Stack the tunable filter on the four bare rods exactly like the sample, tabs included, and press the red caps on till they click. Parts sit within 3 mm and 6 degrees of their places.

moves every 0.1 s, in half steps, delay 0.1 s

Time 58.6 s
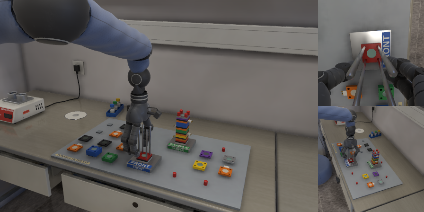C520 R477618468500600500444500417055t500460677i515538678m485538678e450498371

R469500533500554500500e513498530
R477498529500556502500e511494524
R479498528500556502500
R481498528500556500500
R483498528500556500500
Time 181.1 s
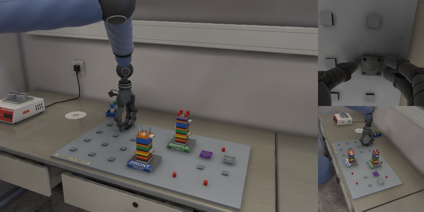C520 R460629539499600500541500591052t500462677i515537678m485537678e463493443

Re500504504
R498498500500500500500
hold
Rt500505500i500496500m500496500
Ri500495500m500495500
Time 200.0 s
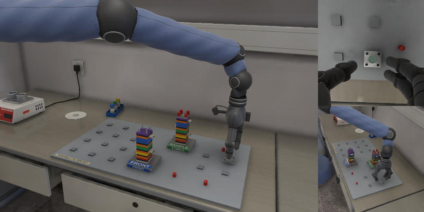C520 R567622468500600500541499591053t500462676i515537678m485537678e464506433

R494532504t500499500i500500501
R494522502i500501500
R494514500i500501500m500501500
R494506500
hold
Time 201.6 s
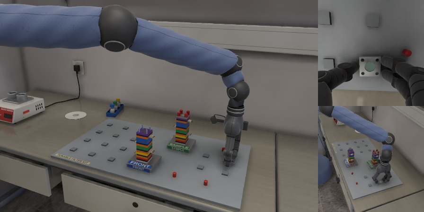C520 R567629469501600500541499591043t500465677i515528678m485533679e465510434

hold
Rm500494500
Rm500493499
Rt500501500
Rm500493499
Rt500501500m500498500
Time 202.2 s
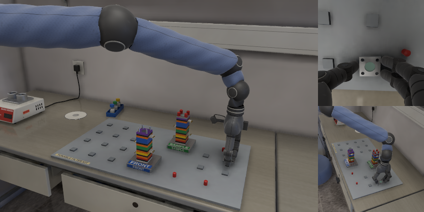C520 R567629469501600501541499591043t500464677i515529678m485530679e465510434

Rt500504499i500497499m500496499
Rt500506499i500496499m500495499
R492490498
R486466498
R468446497t500505499m500495499
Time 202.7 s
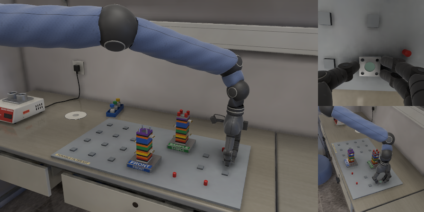C520 R566627469501600500541499591040t500466677i515528678m485529678e464508432

R438434493e494462422
R416436492
R406442490
R400446492
R398450494
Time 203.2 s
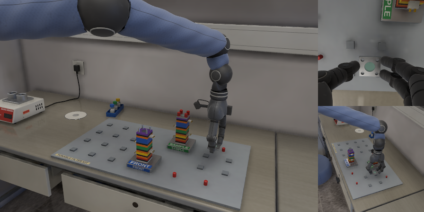C520 R545612467502600501541499591040t500466677i515528678m485529678e460496402

R396450494
R396448492e479486432
R396448492e477488435
R396450492e477496439
R396452492e479500448
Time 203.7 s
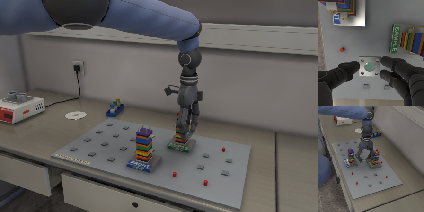C520 R521600466502600501541499591040t500466677i515528678m485529678e454493383

R400452494e479500452
R402454494e479492458
R398462492e477478463
R402474492e479478468
R422492494e485492476
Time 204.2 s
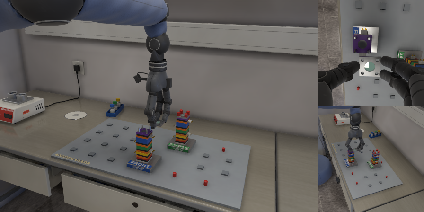C520 R492589463502600501541499591040t500466677i515528678m485529678e446490366

R450508497
R476508499
hold
hold
R496502500500502500500
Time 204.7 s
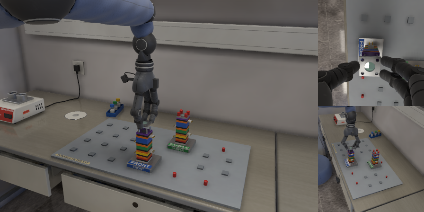C520 R486590463500600501541499591040t500466677i515528678m485529678e445490364

R498510502500504500500
R498512502
R498508502
R498508500
R496508500
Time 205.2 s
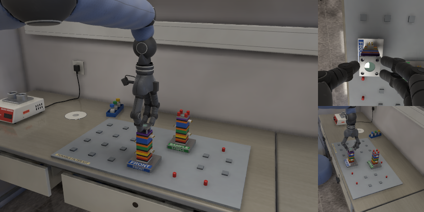C520 R486594463500600500542499591040t500466677i515528678m485529678e445491365

hold
hold
hold
R498506500
R498514500
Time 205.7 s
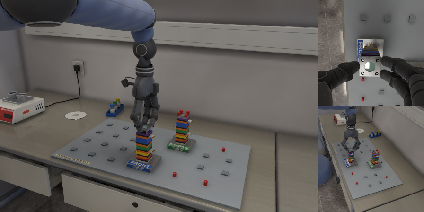C520 R486595463500600501542499591040t500466677i515528678m485529678e446491365

R498510500
hold
hold
R496496500
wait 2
Rt500502500i500498500m500498500
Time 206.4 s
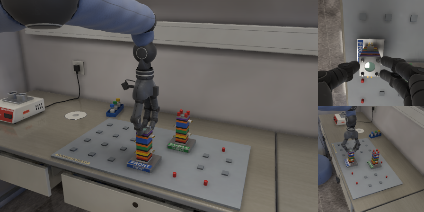C520 R486597463500600501542499591040t500466677i515528678m485529678e446492365

Rt500501500i500500501m500499500
Rt500498500i500502500m500502500
Rt500497500i500503500m500503500
Rt500496500i500504500m500504500
Rt500495500i500507500m500508500
Rt500497500i500507500
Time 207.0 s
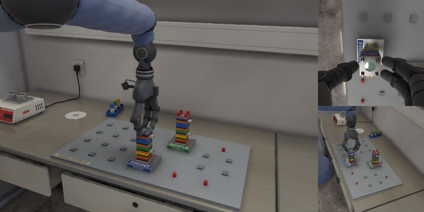C520 R486597463500600501542499591046t500463677i515531678m485532679e446492365

Rt500499500
hold
hold
R504488498
R516472492
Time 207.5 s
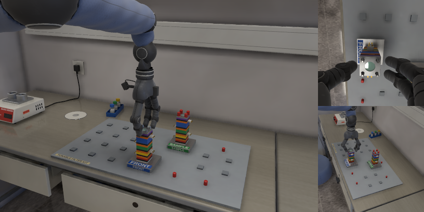C520 R486597463500600501542499591055t500460677i515538678m485539679e446492365

R538468479500498500500m500499499
R565478467500494500500e498496498
R575488460500482500500e500494502
R565494461500464498500
R543496463500452498500
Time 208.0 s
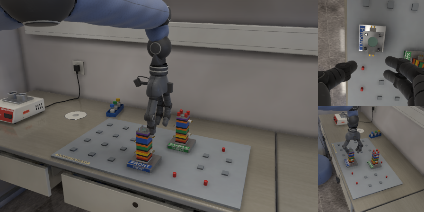C520 R501592456499600501533499594055t500461677i515538678m485537678e445491364

R525496469500446498500
R513496476500444498500
R510502478500444498500e498502496
R508512480500446498500e498502496
R508524480500446498500
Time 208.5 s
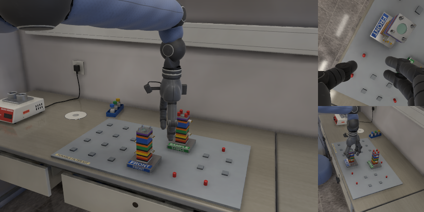C520 R507593448499600502482498598055t500461677i515538678m485537678e444492361

R508544480500446500500
R510566480500448500500
R508582482500452498500
R504592484500462498500e508518510
R502582488500472500500e508516510
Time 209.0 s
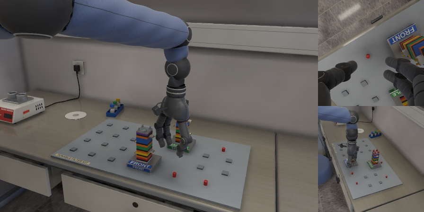C520 R510610443499600501439498579055t500461677i515538678m485537678e445497362

R500560494502480498500e506524506
R498536496502488498500e504528502
hold
hold
hold
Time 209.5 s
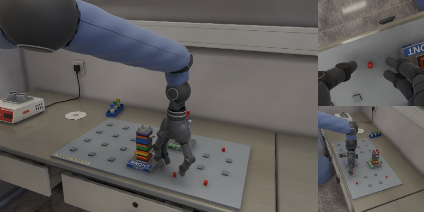C520 R511622441499600501429498570055t500461677i515538678m485537678e445501362

hold
R498502500t500509500i500491500m500492500
R500506500t500513500i500488500m500488500e504510506
R500508500t500513500i500488500e504518504
R500508500t500512500i500488500m500488500e504518504
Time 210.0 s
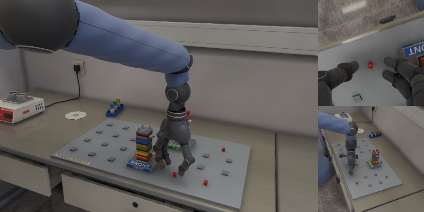C520 R511624441499600501429498571038t500469677i515530678m485530678e445503362

R498508500t500503499i500498499m500499500
R496510502t500505498i500495499m500496499
R496510502t500501500i500499500m500499500
R498508500t500504500i500497500m500497500
R498508500t500505499i500497499m500497499
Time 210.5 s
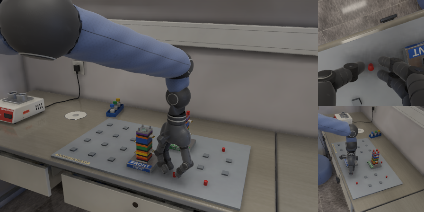C520 R511627441499600501429498571022t500478676i515522678m485523678e446504363

R496508500t500501500i500497500m500498500
R496506500t500501500i500499500m500499500
R498504500t500502500i500498500m500498500
Rt500499500i500501500m500501500
Rt500502500i500498500m500499500
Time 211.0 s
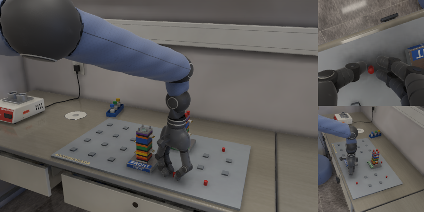C520 R511630441499600501429498571017t500481676i515520678m485521677e446505363

Rt500498501i500500501m500499501
Rt500497501
Rt500502501i500497500m500497500
Rt500503501i500495500m500495500
Ri500495500m500495500
Rt500505500i500495500m500495500
Rt500506500i500495500m500495500
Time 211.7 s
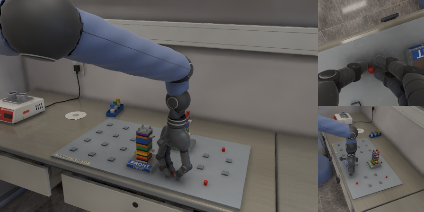C520 R512629441499600501429499571010t500482677i515515678m485515678e446505363

Ri500495500m500495500
Rt500507499i500495500m500495500
Rt500503499i500498500m500499500
Rt500505497i500499499m500497498
Rt500505498
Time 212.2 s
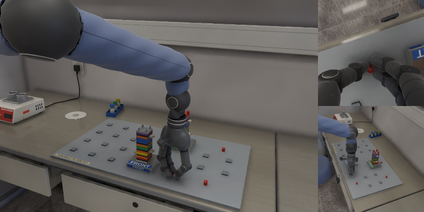C520 R512629441499600501429499571005t500484678i515509678m485513679e446505363

R494496502t500506498i500499499m500496498
R494476502
R492448504
R482418512
R474402523e496478496
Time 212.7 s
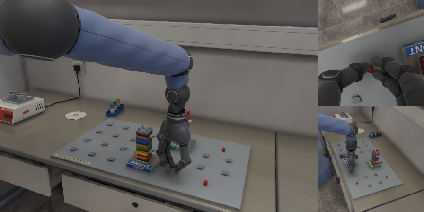C520 R510620443499600502429498571003t500486677i515509677m485514679e445503361

R469396529e498470502
R467400531
R469414529
R473434525e504476512
R474444523e504464516
